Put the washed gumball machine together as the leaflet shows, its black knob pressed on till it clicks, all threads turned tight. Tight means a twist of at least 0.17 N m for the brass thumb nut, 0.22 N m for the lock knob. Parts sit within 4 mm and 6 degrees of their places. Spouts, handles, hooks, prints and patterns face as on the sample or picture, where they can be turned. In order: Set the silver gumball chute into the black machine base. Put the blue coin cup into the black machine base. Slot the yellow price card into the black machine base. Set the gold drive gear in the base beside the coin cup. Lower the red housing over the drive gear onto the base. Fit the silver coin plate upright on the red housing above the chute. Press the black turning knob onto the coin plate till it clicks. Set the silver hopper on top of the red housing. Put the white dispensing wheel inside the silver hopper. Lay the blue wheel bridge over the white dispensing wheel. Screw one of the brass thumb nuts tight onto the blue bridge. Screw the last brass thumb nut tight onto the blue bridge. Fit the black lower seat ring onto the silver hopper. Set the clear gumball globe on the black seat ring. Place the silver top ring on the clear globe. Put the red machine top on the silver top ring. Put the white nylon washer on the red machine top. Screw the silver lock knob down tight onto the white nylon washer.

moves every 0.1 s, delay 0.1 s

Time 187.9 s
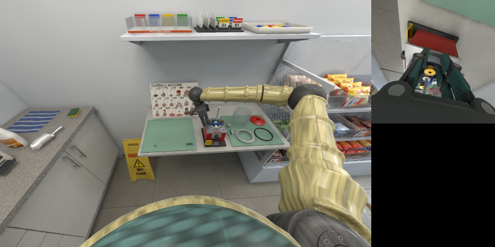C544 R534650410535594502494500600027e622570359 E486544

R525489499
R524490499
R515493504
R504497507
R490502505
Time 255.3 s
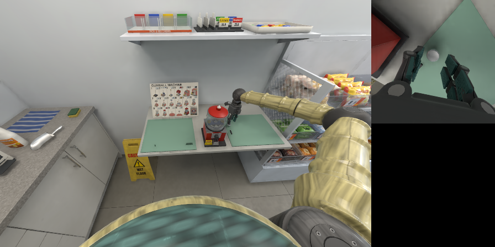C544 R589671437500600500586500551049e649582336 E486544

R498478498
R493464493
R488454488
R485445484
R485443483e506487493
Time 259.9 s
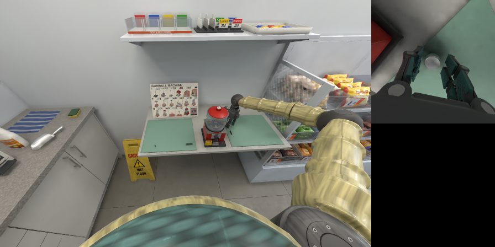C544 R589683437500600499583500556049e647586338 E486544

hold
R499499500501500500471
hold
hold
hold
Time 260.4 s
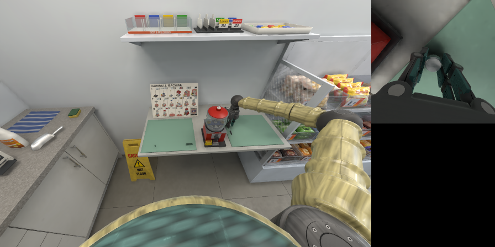C544 R589684437500600500583500556031e647586338 E486544

hold
hold
R499490499
R499478499
R499461499
R499448499e507487493
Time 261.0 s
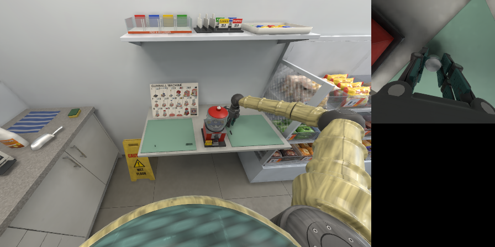C544 R589680437500600501583500556031e648584337 E486544

R497440498499499500500e507485493
R495437496e505483494
R489437492499497499500e504482495
R483439487500496499500e503483496
R476442483500495500500e502485497
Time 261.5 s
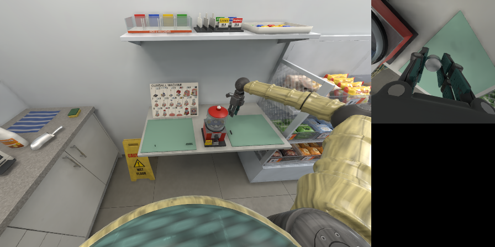C544 R587648435500600500582500558031e651576333 E486544

R472443481499494500500
R465449479499494500500
R459455477499494500500
R455460474499493500500
R455464473499492500500
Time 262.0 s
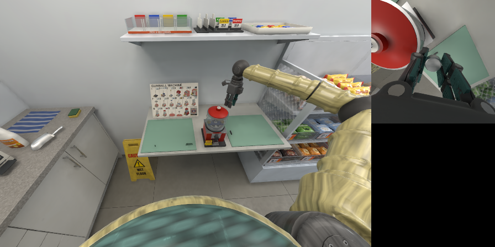C544 R571621425500600501575499566031e651568334 E486544

R460469474499493500500e491492509
R468475478499494500500e493495507
R479486484499495500500e495496505
R487495490e497498503
R494504495e499500501
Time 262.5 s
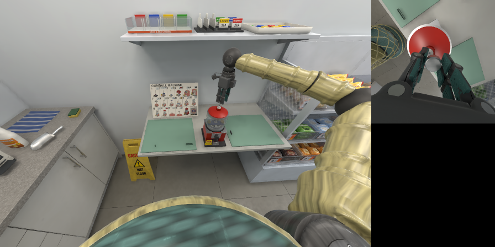C544 R554606413501600500567499574031e647563338 E486544

R497508498
hold
hold
hold
R499503500500499500500
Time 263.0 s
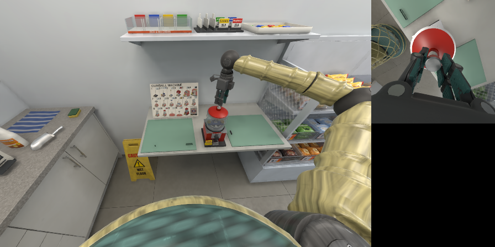C544 R552608412500600500567500575031e647563338 E486544

R499507500
R500509500
R500507499
R499504499
hold
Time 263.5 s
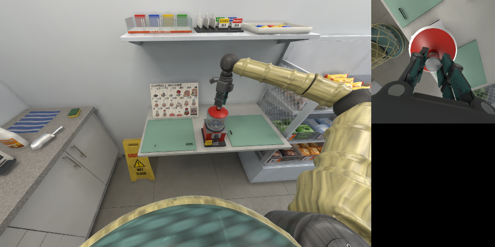C544 R552612412500600500566500575031e647564338 E486544

hold
R499500500500500500510
R499500500500500500508
hold
hold
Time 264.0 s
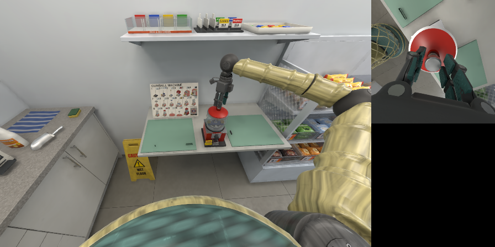C544 R552612412500600500566500575039e647564338 E486544

hold
R501499501
R501499504
R494500509
R486500513
R485500509
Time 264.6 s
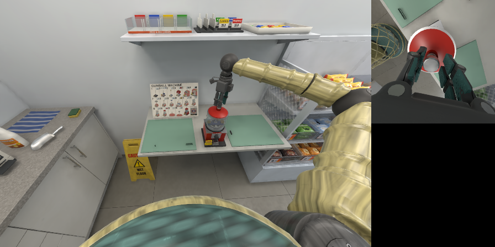C544 R551612414500600499566500575039e646564339 E486544

R490500498
R503499488
R514498482
R518499480
R517499482
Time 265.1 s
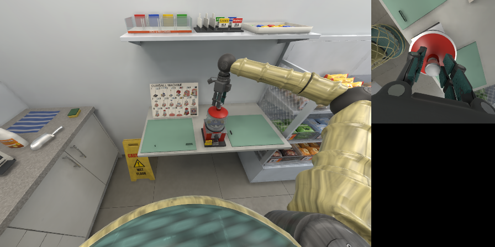C544 R550612412500600500566500575039e646563338 E486544

R513499492
R507499502
R496499511
R485500516e486501516
R481500520
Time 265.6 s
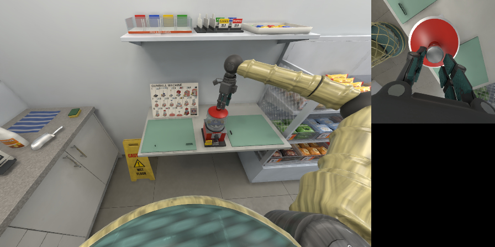C544 R556612410500600499566500575039e650564335 E486544

R481500518
R486500508
R492500497
R503500488
R513499483
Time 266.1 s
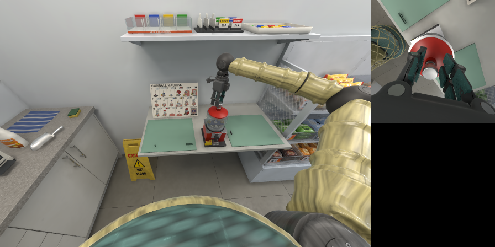C544 R548612415500600499566500575039e643563341 E486544

R517499480
R517499482
R513499491
R507499502
R496500512
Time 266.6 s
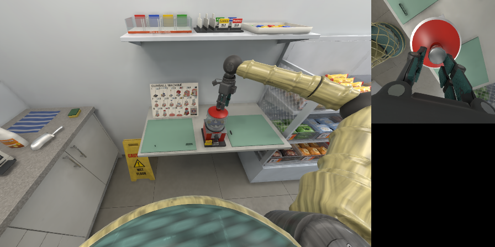C544 R556612408500600500566500575039e650565334 E486544

R486500516
R481500519
R481500518
R485500508e489500511
R491500497e497502503
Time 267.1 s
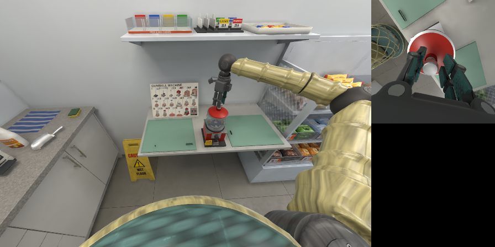C544 R550613415500600499566501575039e644563341 E486544

R503500488e507502493
R513499484e515502485
R517498480e518505482
R517498482
R513499491
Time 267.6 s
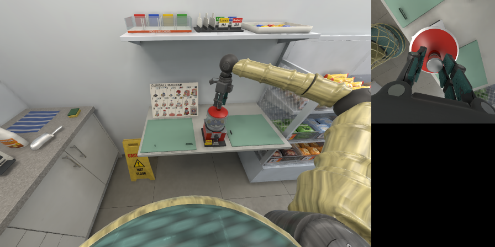C544 R552612410500600500566500575040e648564337 E486544

R507500502
R496500511
R486500516
R481500519
R481500518
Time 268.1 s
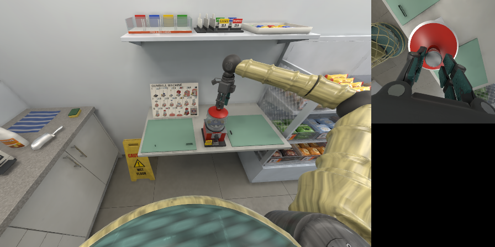C544 R554612412500600499566500575039e648564337 E486544

R486500508
R492500497
R503500488
R512499484
R517499481
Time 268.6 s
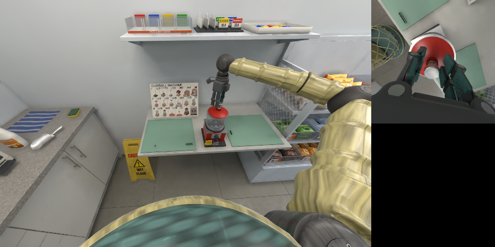C544 R549613413501600500566500575039e644563340 E486544

R517499482
R513499491
R507499501
R496500511
R486500516e487502515
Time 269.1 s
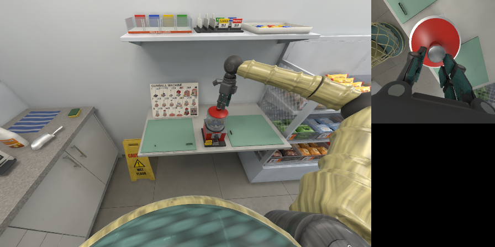C544 R556613409500600500566500575039e650564334 E486544

R481500519e482499519
R481500518e483496517
R485500508e489498511
R491500498
R503500488
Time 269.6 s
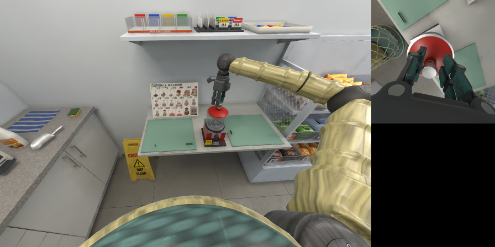C544 R548612415500600499566500575039e643563342 E486544

R513500483
R518499480
R517499481
R509499487
R502499494
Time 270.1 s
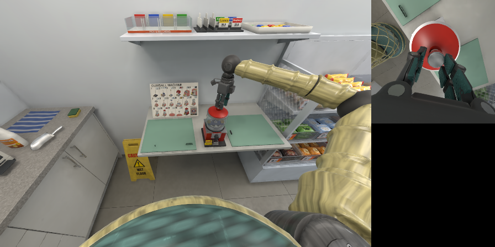C544 R554613408500600500566500575039e650564335 E486544

hold
hold
R501499502
R503499506
R496499511
